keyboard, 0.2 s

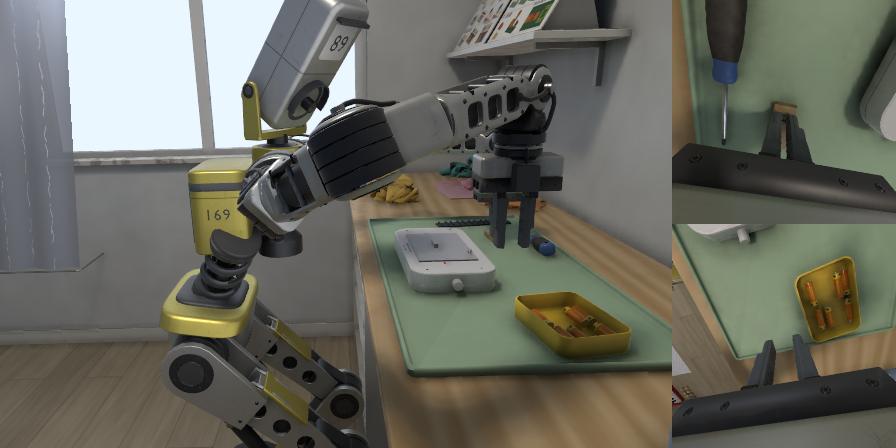R 247 221 692, 0 100 0, 100 0 1, 24. L 380 349 1168, 0 100 0, -100 0 -1, 8. Base. Camera 383, -1 27 96, 100 2 0

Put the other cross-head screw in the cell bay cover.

L> r14 x8
